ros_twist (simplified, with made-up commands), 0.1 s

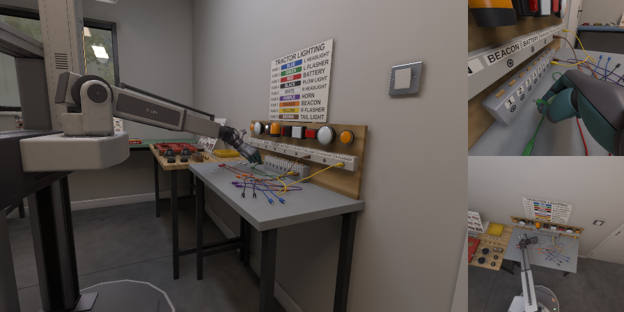R 753 321 834, 61 17 -78, 29 -96 2, 0, tips 18 41 121, 16 61 122, 7 33 70, -8 29 64, -17 31 56. Base. Camera 334 -853 1074, 23 96 -17, 97 -23 2

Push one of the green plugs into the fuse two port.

twist: {linear: {x: 0.069, y: 0.005, z: -0.039}, angular: {x: 0.04, y: 0.01, z: -0.23}}
gripper: {position: 0.000}
thumb: {thumb_x: -0.008, thumb_y: -0.072, thumb_z: 0.046}
index: {index_x: -0.018, index_y: 0.082, index_z: 0.040}
middle: {middle_x: 0.000, middle_y: 0.000, middle_z: 0.000}
ring: {ring_x: 0.000, ring_y: 0.000, ring_z: 0.000}
little: {little_x: 0.000, little_y: 0.000, little_z: 0.000}
cmd_vel: {linear: {x: 0.000, y: 0.000}, angular: {z: 0.00}}
